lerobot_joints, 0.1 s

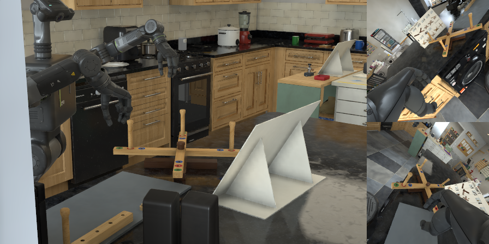R joints 77 90 -51 122 113 -74 -14, 335 -317 218, 2 1 -100, 66 75 2, 30, tips 15 24 124, 24 69 125, 6 69 125, -10 40 66, -21 39 60. L joints 109 82 -81 96 113 -83 -26, 405 402 251, 0 -1 -100, -71 71 -1, 49, tips 15 -15 124, 24 -79 125, 7 -79 126, -10 -40 66, -21 -39 59. Torso joints 340. Camera 685 -1854 625, -9 96 -25, 100 9 1
{"right_j1.pos": 77.4, "right_j2.pos": 89.8, "right_j3.pos": -50.9, "right_j4.pos": 121.6, "right_j5.pos": 112.9, "right_j6.pos": -74.4, "right_j7.pos": -13.6, "right_grip.pos": 31, "right_thumb_x.pos": 14.6, "right_thumb_y.pos": 23.9, "right_thumb_z.pos": 124.4, "right_index_x.pos": 23.8, "right_index_y.pos": 68.9, "right_index_z.pos": 125.0, "right_middle_x.pos": 6.0, "right_middle_y.pos": 69.3, "right_middle_z.pos": 125.4, "right_ring_x.pos": -9.9, "right_ring_y.pos": 40.0, "right_ring_z.pos": 65.8, "right_little_x.pos": -21.5, "right_little_y.pos": 39.2, "right_little_z.pos": 59.7, "left_j1.pos": 108.9, "left_j2.pos": 81.7, "left_j3.pos": -81.3, "left_j4.pos": 96.3, "left_j5.pos": 113.2, "left_j6.pos": -82.7, "left_j7.pos": -25.6, "left_grip.pos": 52, "left_thumb_x.pos": 15.0, "left_thumb_y.pos": -14.6, "left_thumb_z.pos": 124.3, "left_index_x.pos": 23.8, "left_index_y.pos": -79.0, "left_index_z.pos": 125.2, "left_middle_x.pos": 6.5, "left_middle_y.pos": -79.2, "left_middle_z.pos": 125.5, "left_ring_x.pos": -9.6, "left_ring_y.pos": -40.2, "left_ring_z.pos": 65.9, "left_little_x.pos": -21.4, "left_little_y.pos": -38.9, "left_little_z.pos": 59.3, "t1.pos": 340.3}

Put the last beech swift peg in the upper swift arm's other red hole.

{"right_j1.pos": 75.4, "right_j2.pos": 97.8, "right_j3.pos": -52.0, "right_j4.pos": 118.5, "right_j5.pos": 113.0, "right_j6.pos": -71.8, "right_j7.pos": -15.5, "right_grip.pos": 31, "right_thumb_x.pos": 14.8, "right_thumb_y.pos": 23.9, "right_thumb_z.pos": 124.4, "right_index_x.pos": 23.7, "right_index_y.pos": 69.2, "right_index_z.pos": 124.8, "right_middle_x.pos": 6.0, "right_middle_y.pos": 68.5, "right_middle_z.pos": 125.4, "right_ring_x.pos": -9.9, "right_ring_y.pos": 40.1, "right_ring_z.pos": 65.7, "right_little_x.pos": -21.3, "right_little_y.pos": 39.0, "right_little_z.pos": 59.2, "left_j1.pos": 108.9, "left_j2.pos": 81.6, "left_j3.pos": -81.3, "left_j4.pos": 96.3, "left_j5.pos": 113.2, "left_j6.pos": -82.7, "left_j7.pos": -25.6, "left_grip.pos": 52, "left_thumb_x.pos": 15.1, "left_thumb_y.pos": -14.0, "left_thumb_z.pos": 124.3, "left_index_x.pos": 23.8, "left_index_y.pos": -79.1, "left_index_z.pos": 125.2, "left_middle_x.pos": 6.5, "left_middle_y.pos": -79.3, "left_middle_z.pos": 125.5, "left_ring_x.pos": -9.6, "left_ring_y.pos": -40.2, "left_ring_z.pos": 65.7, "left_little_x.pos": -21.2, "left_little_y.pos": -38.8, "left_little_z.pos": 59.3, "t1.pos": 340.4}
